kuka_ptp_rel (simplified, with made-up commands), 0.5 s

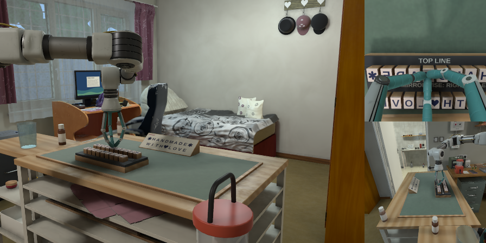R joints 87 98 -101 105 -94 76 -9, 337 -515 78, 1 0 -100, -96 -29 -1, 2, tips 0 -5 201, 8 5 200, -4 7 200. Torso joints 527. Base. Camera -964 -631 398, 98 -14 -17, -14 -99 0

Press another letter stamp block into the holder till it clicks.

PTP_REL {A1 -2.16, A2 -1.18, A3 -1.88, A4 -1.70, A5 -0.24, A6 -4.03, A7 -0.38}
GRIP(1.2)
SET_base({forward 0.3, left 0.4, turn_left 0.01})
